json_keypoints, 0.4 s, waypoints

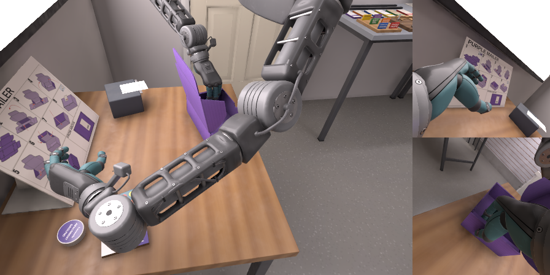R 216 41 771, -1 0 -100, -21 98 0, 3, tips 16 35 124, 20 54 126, 4 52 124, -12 49 122. L 629 297 875, -15 -93 -32, -95 23 -20, 60, tips 15 -10 124, 21 -84 126, 4 -84 126, -12 -85 121. Base. Camera 501 725 1275, -26 -67 -69, -94 34 2
{"right": {"points": [216.8, 41.8, 891.0, 218.7, 29.9, 771.0, 213.8, 52.8, 771.0], "thumb": [16.1, 34.9, 123.8], "index": [20.4, 54.2, 125.5], "middle": [3.8, 52.3, 124.1], "ring": [-12.2, 49.5, 121.7]}, "left": {"points": [647.1, 409.6, 913.2, 590.7, 306.4, 866.7, 666.6, 288.4, 882.7], "thumb": [15.1, -9.5, 124.3], "index": [21.2, -83.9, 125.5], "middle": [4.0, -84.5, 125.7], "ring": [-12.4, -85.3, 121.4]}, "base": [0.0, 0.0, 0.000]}

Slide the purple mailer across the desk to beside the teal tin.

{"right": {"points": [278.7, 45.0, 890.7, 279.4, 34.8, 770.7, 276.4, 54.5, 770.7], "thumb": [19.1, 65.9, 108.7], "index": [19.5, 34.1, 116.3], "middle": [4.9, 45.9, 120.3], "ring": [-12.2, 45.5, 119.7]}, "left": {"points": [647.2, 409.6, 913.3, 590.6, 306.4, 866.8, 666.9, 288.4, 882.8], "thumb": [15.2, -9.2, 124.3], "index": [21.2, -84.1, 125.6], "middle": [4.0, -84.7, 125.8], "ring": [-12.4, -85.1, 121.3]}, "base": [0.1, 0.0, 0.000]}
